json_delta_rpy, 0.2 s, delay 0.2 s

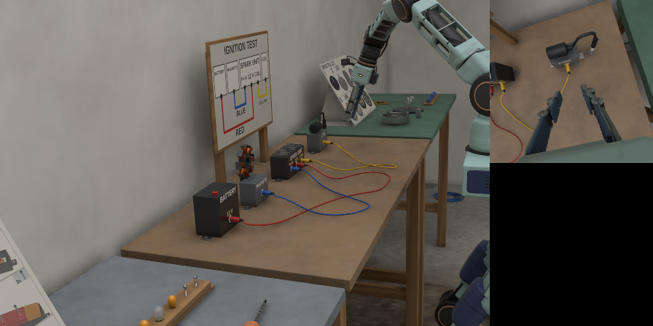R 521 -438 998, 33 0 -94, -1 -100 -1, 47. Base. Camera 7 1596 1414, 40 -87 -27, -91 -40 -7

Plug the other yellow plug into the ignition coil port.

{"arm": {"position": {"x": -9.0, "y": -0.5, "z": 8.5}, "grip": 0.53}}
